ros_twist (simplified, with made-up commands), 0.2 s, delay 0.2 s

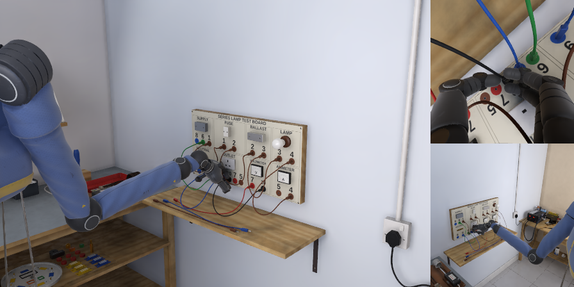R 1005 -492 930, 78 -20 -59, 60 51 62, 5, tips 0 -14 157, 15 11 159, -15 15 157. Base. Camera -832 -1059 1577, 92 31 -24, 32 -95 -1

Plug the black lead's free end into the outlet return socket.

twist: {linear: {x: 0.001, y: -0.005, z: 0.003}, angular: {x: 0.00, y: 0.00, z: 0.00}}
gripper: {position: 0.017}
thumb: {thumb_x: 0.000, thumb_y: 0.000, thumb_z: 0.000}
index: {index_x: 0.000, index_y: 0.005, index_z: 0.004}
middle: {middle_x: 0.000, middle_y: 0.000, middle_z: 0.000}
cmd_vel: {linear: {x: 0.000, y: 0.000}, angular: {z: 0.00}}
